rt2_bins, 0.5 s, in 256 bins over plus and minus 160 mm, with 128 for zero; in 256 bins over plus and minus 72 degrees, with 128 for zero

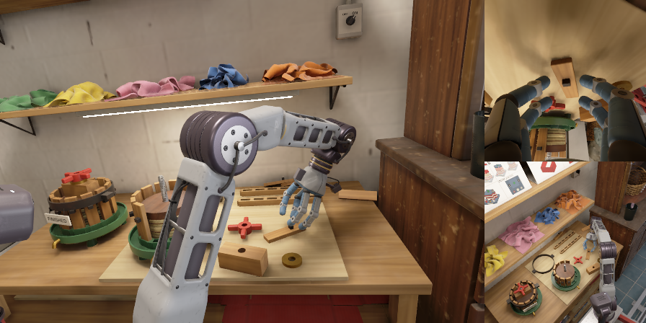R 652 -259 56, -17 50 -85, -94 -33 -1, 42, tips 18 -29 147, 18 29 147, -18 29 147, -18 -29 147. Base. Camera -54 -240 458, 94 14 -31, 11 -99 -11

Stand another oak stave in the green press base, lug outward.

0 124 136 116 128 129 128 170 128 128 128 128 128 128 128 128 128 128 128 128 128 128 128
